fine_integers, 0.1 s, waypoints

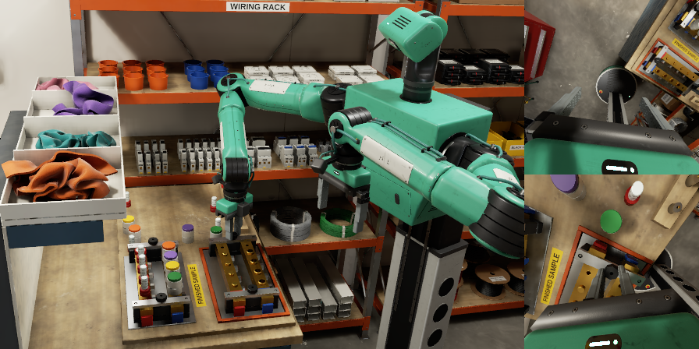R 377 -323 94, 0 0 -100, -96 -27 0, 25. L 400 141 395, 0 0 -100, 0 -100 0, 110. Base. Camera 1224 999 1039, -52 -74 -43, -83 55 6
37703,-32312,9381,-25023,18975,-39,2490,40015,14070,39510,-31411,-3,40,11000,0,0,0

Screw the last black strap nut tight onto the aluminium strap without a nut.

37844,-32332,9389,-24876,19170,-35,3490,39991,14087,39521,-31417,-2,22,11000,-49,-5,1
